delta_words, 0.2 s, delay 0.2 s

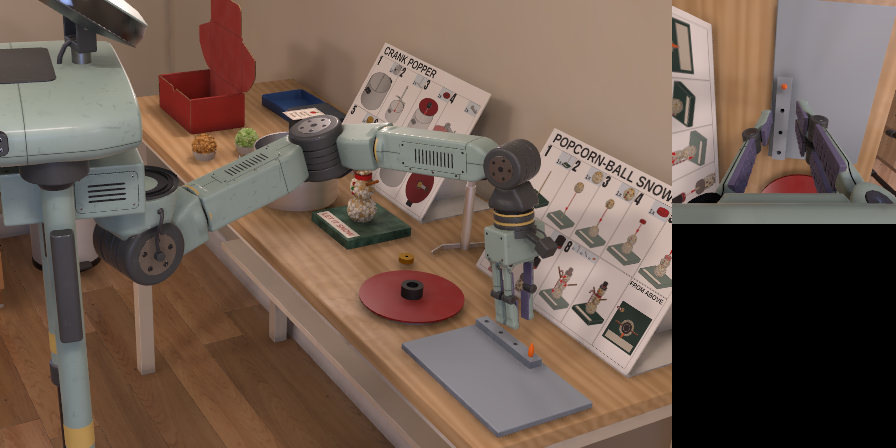R 327 827 1455, 12 98 -14, -84 3 -54, 30. Base. Camera 914, 2 42 91, 100 -4 0

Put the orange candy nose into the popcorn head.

R right 15 down 4 near 25 tipnear 1 cw 2 tipleft 2 B500500500
